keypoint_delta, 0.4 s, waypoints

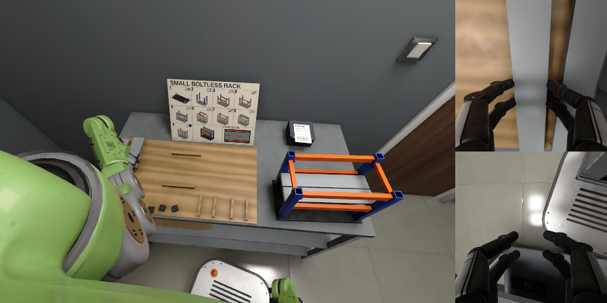R 251 1109 -29, 19 98 -8, -98 19 2, 40, tips 18 -28 147, 18 28 147, -18 28 147, -18 -28 147. L -461 778 473, 0 100 0, -100 0 9, 51, tips 18 32 146, 18 -35 147, -18 -33 146, -18 33 147. Base. Head 20 55. Camera 1625, 0 82 57, 100 0 0

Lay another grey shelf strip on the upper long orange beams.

R500500500504499500495501500t500500501i500500500m500500500r500500500 L490470502515500498485500501t500491498i500513498m500514497r500486497 B500500500
